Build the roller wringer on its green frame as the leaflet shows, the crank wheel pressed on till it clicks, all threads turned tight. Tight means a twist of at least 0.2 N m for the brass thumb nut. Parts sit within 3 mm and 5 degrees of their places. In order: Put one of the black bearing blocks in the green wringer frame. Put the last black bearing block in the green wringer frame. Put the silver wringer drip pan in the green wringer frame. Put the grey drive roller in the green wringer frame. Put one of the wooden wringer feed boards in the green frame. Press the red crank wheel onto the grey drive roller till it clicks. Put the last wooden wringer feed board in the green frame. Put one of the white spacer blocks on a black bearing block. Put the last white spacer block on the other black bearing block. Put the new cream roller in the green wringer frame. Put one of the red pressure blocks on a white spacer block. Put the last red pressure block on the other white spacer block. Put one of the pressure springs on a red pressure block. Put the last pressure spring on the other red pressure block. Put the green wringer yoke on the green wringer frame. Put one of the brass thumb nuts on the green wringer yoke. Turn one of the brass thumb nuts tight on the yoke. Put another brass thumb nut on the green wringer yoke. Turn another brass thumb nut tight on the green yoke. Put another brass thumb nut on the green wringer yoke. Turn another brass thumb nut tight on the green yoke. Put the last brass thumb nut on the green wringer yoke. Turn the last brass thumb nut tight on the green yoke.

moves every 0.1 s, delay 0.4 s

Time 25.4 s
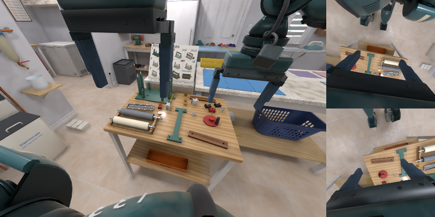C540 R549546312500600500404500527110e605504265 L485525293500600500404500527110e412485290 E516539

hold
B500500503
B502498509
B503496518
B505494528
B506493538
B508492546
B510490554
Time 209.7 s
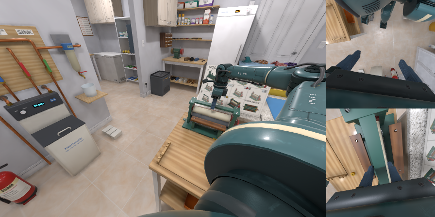C535 R575591389499600499549501587040e598528318 L439528253500600500422500437110e399487192 E461534

R544496473500482500500
R545501471500481499500
R545501471500481499500
R546500471499481499500
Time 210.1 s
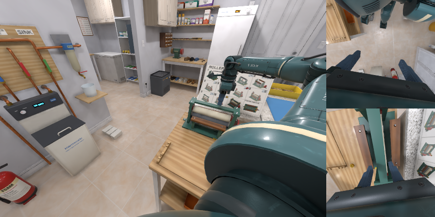C535 R585582384499600500535500594045e601519311 L439528253500600500422500437110e399487192 E461534

R546500471499481500500
R546500471500481500500
R544503473500481499500
R540512475500483499500
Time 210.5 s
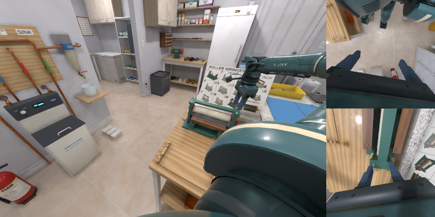C535 R604583371499600501509499600045e606513298 L439528253500600500422500437110e399487192 E461534

R533523479499485499500
R521533487500490500500
R510540494500495500500
R503543498
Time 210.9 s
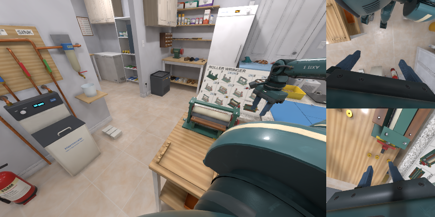C535 R623585360499600501482499598045e610513288 L439528253500600500422500437110e399487192 E461534

R500543500
R499542501
R500540500
R500532500
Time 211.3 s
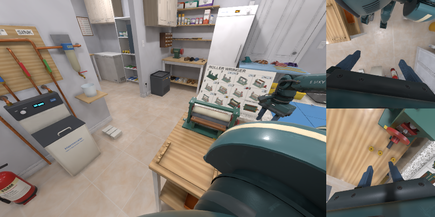C535 R628601356499600501473499596045e612518288 L439528253500600500422500437110e399487192 E461534

R500523500e501512506
R500512500
hold
hold
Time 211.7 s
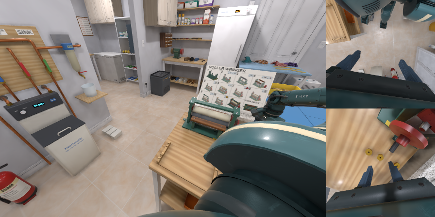C535 R628617356499600501473499596045e612524293 L439528253500600500422500437110e399487192 E461534

hold
R500500500
hold
hold
R500511500
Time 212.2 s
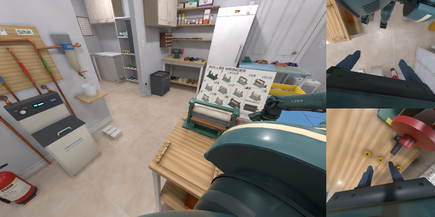C535 R628620356499600501473499596045e612526294 L439528253500600500422500437110e399487192 E461534

R500522500499500500500
R500528500
R501528500
R500524499
R500518500
R500510500
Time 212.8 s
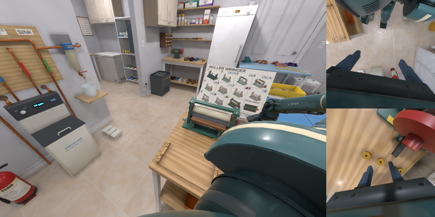C535 R628628356499600500473500596045e611529297 L439528253500600500422500437110e399487192 E461534

hold
hold
R500500499500500500473
hold
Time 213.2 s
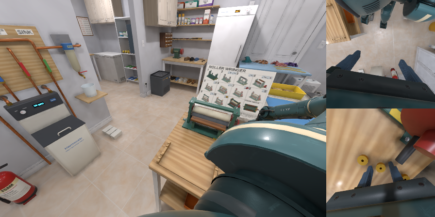C535 R628636357499600500473500596045e610533301 L439528253500600500422500437110e399487192 E461534

R500500500
hold
hold
hold
hold
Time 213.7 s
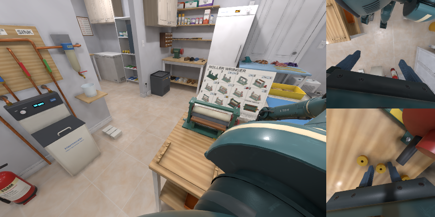C535 R628636356499600500473499596030e610533301 L439528253500600500422500437110e399487192 E461534

R500500500500500500490
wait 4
R500486500
R501470500
R501455500
R500448500
R499444501e503482480
